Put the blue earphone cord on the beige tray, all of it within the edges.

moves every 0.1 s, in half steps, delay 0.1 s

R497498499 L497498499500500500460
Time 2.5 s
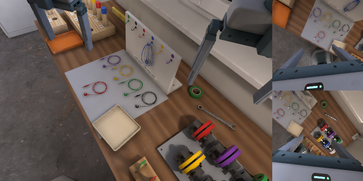C555 R548573297500600500594500467128e568517215 L448589351499600500594501467128e363527346

L502498499503502498460
L508498502507504496460
L520500508512510489487
L535500515520514484500
L544500519526518478500
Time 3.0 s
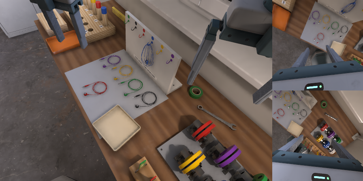C555 R548573297500600500594500467128e568517215 L450589352503600505593499463076e363527346

L552498520531522474500
L555498521533524473500
L556498522534524475500
L556496522534522475500
L555496521533522473500
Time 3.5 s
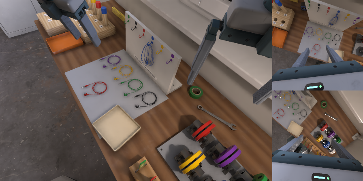C555 R548573297500600500594500467128e568517215 L462589357523594525585493448076e362529346

L557494520533522473500
L556496518533524473500
R496496498 L556494518533524473500
L556494518534524472500
L556492518534522472500
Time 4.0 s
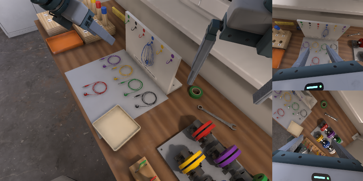C555 R548573297500600500594500467128e568517215 L475589362546579540573492432076e360534346

L554492516533524473500
L554492516533522473500
L552492516531522474500
L544494511528518477500
L532494508520514484500
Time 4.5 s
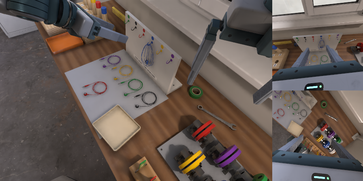C555 R548573297500600500594500467128e568517215 L488588366566558547560497420076e358543346

L518496502512510489500
hold
hold
L497498499502500499500
hold
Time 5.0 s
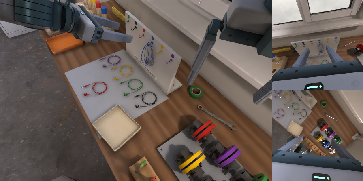C555 R548573297500600500594500467128e568517215 L491587367572550547555500416076e358548345

hold
L508514502
L521536505
L539566512
L553586515
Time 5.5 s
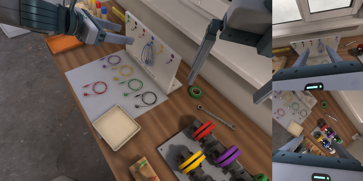C555 R548572296500600500594500467128e568517215 L494591367572550547555500416076e359550344

L560600517
L560600517
L561590522
L561574529
L557556531
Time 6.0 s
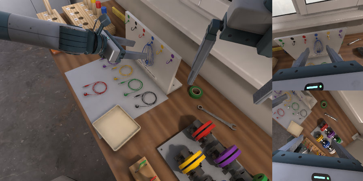C555 R548573297500600500594500467128e568517215 L507612372572550547555500416076e372563339

L550538531
L537524523
L523512516
L511506509
L503502505500498500460
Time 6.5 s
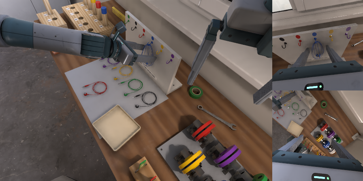C555 R548573297500600500594500467128e568517215 L517620378572550547555500416076e385566334

L500502500500498500460
L499502498500498500460
L499500498502500499490
L497498499502500499491
L497498499500500500475
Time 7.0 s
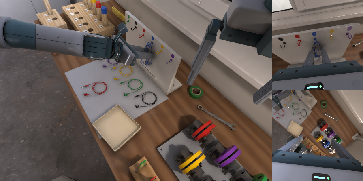C555 R548572296500600500594500467128e568517215 L517620378572550548555500417025e386567333

hold
L498488497
L496478498
L492468496
L488464493
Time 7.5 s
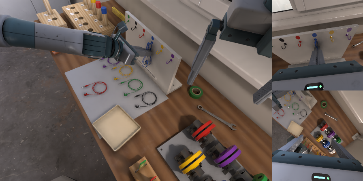C555 R548573297500600500594500467128e568517215 L517618378572550548555500417001e386565334

L481468486
L472476483
L460482474
L452486468
L448490465
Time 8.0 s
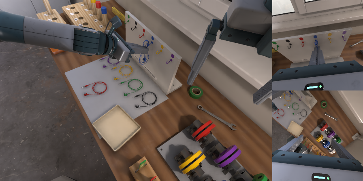C555 R548573297500600500594500467128e568517215 L512613375572550548555500417001e381563337

L452492468
L467494476
hold
hold
L497498499
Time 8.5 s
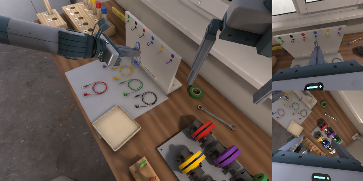C555 R548572297500600500594500467128e568517215 L505612370572550548555500417001e372565338

hold
hold
hold
hold
L496496498
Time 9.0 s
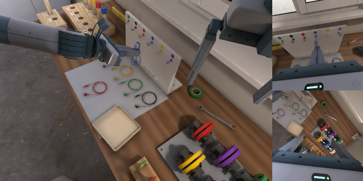C555 R548573297500600500594500467128e568517215 L505612370572550548555500417001e372565338

hold
hold
L496496498
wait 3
L494500485497498499500
L490502471494494499500
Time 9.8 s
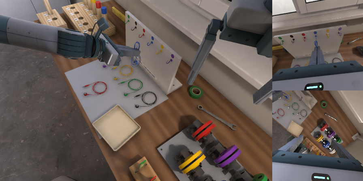C555 R548573297500600500594500467128e568517215 L504612370572550548555500417001e371565339

L488504460494492499500
L488504460496490501500
L491502458494492502500e513498498
L496502455493492500500e530434516
L490504461493492500500e540396524
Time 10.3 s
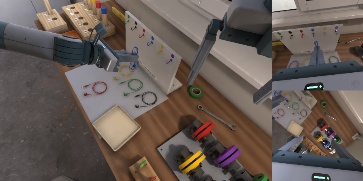C555 R548573297500600500594500467128e568517215 L503613362569552550560497420001e371567338

L484504462494490502500e536414517
L476510439489484502500
L472514405483478504500
L468516382481472503500
L467518373481470503500
